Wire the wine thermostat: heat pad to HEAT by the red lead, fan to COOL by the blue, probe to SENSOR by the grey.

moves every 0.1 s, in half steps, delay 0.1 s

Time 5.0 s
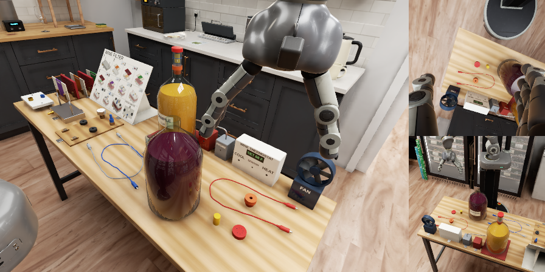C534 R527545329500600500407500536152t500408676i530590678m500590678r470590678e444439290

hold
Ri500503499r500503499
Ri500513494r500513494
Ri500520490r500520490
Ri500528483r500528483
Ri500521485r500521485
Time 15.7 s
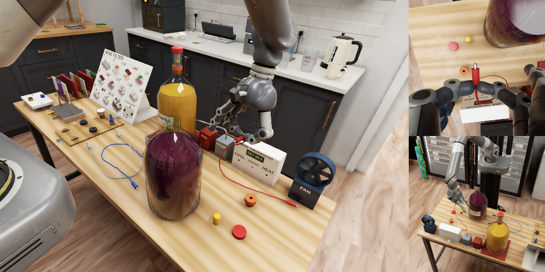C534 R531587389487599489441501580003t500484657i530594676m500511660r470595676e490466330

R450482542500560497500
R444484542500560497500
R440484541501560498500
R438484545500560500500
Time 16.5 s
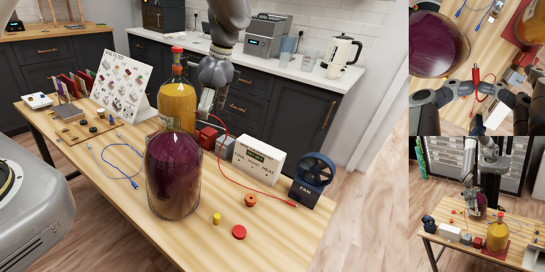C534 R504581409486599501529503596003t500484657i530594676m500511660r470595676e475456336

R413488550498560499500
R410488550498558499500m500485491
R404488551498558499500
R400490550498556499500
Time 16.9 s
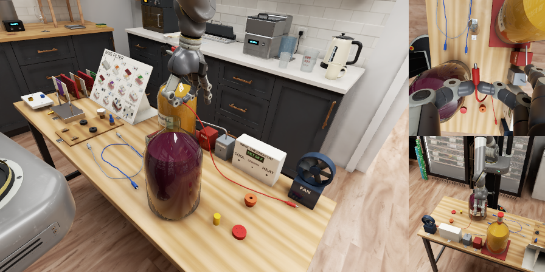C534 R484578420489599505568504573003t500484657i530594676m500511660r470595676e463452341

R403490549497552500500
R404490548499548502500
R406492545499544502500
R417494535497538500500
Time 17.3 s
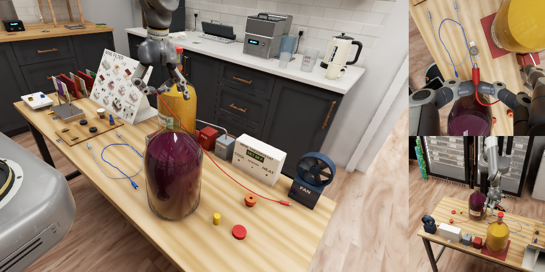C534 R462576431491599507591505541003t500484657i530594676m500511660r470595676e451450347

R428494531500532500500
R440494529500526500500
R450494523499520502500
R470498511499512502500
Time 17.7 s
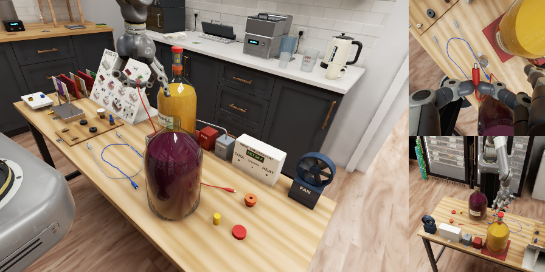C534 R447575437493599508598505518003t500484657i530594676m500511660r470595676e442450351

hold
Rt500506497m500487492r500499500
Rt500503498i500499500m500492495
Rt500502499m500493496
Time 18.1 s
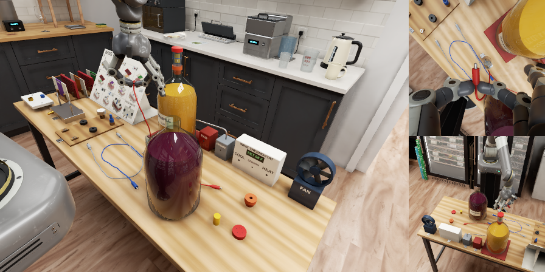C534 R444575438493599508599506515003t500484657i530594676m500511660r470594676e440450352

hold
R500500500i500501500
hold
hold
